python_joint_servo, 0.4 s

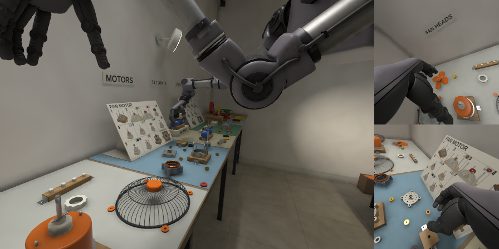R joints 12 57 60 90 -73 -39, 410 -606 157, -19 31 -93, 96 26 -11, 34, tips 15 22 125, 23 71 125, 5 71 125, -11 40 66, -27 38 59. L joints 41 -20 98 -20 -101 -3, 603 157 395, 0 0 -100, -100 0 0, 96, tips 15 12 123, 26 -105 124, 5 -106 125, -16 -106 122, -40 -102 103. Torso joints 604. Base. Camera 422 463 360, -6 -98 -20, -100 5 5
right.servo_j([0.208, 0.987, 1.040, 1.569, -1.282, -0.683])
right.gripper.move(0.034)
right.move_thumb(0.015, 0.022, 0.125)
right.move_index(0.023, 0.071, 0.125)
right.move_middle(0.005, 0.071, 0.125)
right.move_ring(-0.011, 0.040, 0.066)
right.move_little(-0.027, 0.038, 0.059)
left.servo_j([0.709, -0.350, 1.711, -0.357, -1.766, -0.049])
left.gripper.move(0.096)
left.move_thumb(0.015, 0.012, 0.123)
left.move_index(0.026, -0.105, 0.124)
left.move_middle(0.005, -0.106, 0.125)
left.move_ring(-0.016, -0.106, 0.122)
left.move_little(-0.040, -0.102, 0.103)
torso.move(0.604)
base.move(0.000, 0.000, 0.000)

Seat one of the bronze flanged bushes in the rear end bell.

right.servo_j([0.267, 0.847, 0.975, 1.409, -1.195, -0.990])
right.move_thumb(0.015, 0.023, 0.125)
right.move_index(0.023, 0.072, 0.125)
left.servo_j([0.709, -0.350, 1.711, -0.356, -1.766, -0.049])
